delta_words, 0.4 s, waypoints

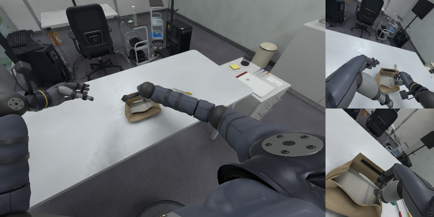R -106 580 561, 5 98 17, -37 -14 92, 5, tips 15 35 124, 22 56 125, 4 54 125, -12 50 122, -28 51 109. L -295 382 405, 80 48 35, 51 -24 -83, 96, tips 15 12 123, 21 -106 124, 4 -106 125, -13 -107 122, -28 -104 102. Camera 677, 0 76 64, 100 0 0

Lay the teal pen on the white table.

R right 81 down 1 away 53 tipaway 13 cw 5 tipleft 21 close 5t501506498i500496499m500499499r500499500l500500500 L right 0
